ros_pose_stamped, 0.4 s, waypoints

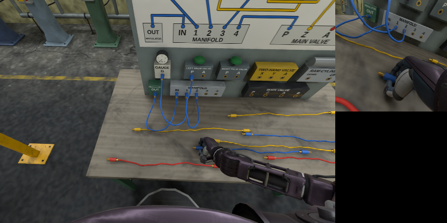R 360 -137 798, 6 37 -93, 99 -10 2, 4, tips 15 26 90, 16 47 92, 5 37 56, -8 34 51, -17 33 46. Base. Head 2 56. Camera 121 -1 1448, 56 2 -83, 3 -100 0
pose: {position: {x: 0.3601, y: -0.1366, z: 0.7977}, orientation: {x: -0.727, y: -0.660, z: -0.149, w: 0.119}}
gripper: {position: 0.0035}
thumb: {thumb_x: 0.0147, thumb_y: 0.0256, thumb_z: 0.0899}
index: {index_x: 0.0157, index_y: 0.0468, index_z: 0.0919}
middle: {middle_x: 0.0052, middle_y: 0.0367, middle_z: 0.0558}
ring: {ring_x: -0.0083, ring_y: 0.0336, ring_z: 0.0510}
little: {little_x: -0.0175, little_y: 0.0328, little_z: 0.0459}
base: {forward: 0.0000, left: 0.0000, turn_left: 0.000}
head: {pan: 0.027, tilt: 0.978}

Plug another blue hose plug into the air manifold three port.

pose: {position: {x: 0.3602, y: -0.1328, z: 0.8232}, orientation: {x: -0.724, y: -0.661, z: -0.149, w: 0.130}}
gripper: {position: 0.0000}
thumb: {thumb_x: 0.0147, thumb_y: 0.0316, thumb_z: 0.0869}
index: {index_x: 0.0179, index_y: 0.0348, index_z: 0.0849}
middle: {middle_x: 0.0052, middle_y: 0.0367, middle_z: 0.0534}
ring: {ring_x: -0.0083, ring_y: 0.0345, ring_z: 0.0481}
little: {little_x: -0.0176, little_y: 0.0333, little_z: 0.0433}
base: {forward: -0.0001, left: 0.0002, turn_left: 0.000}
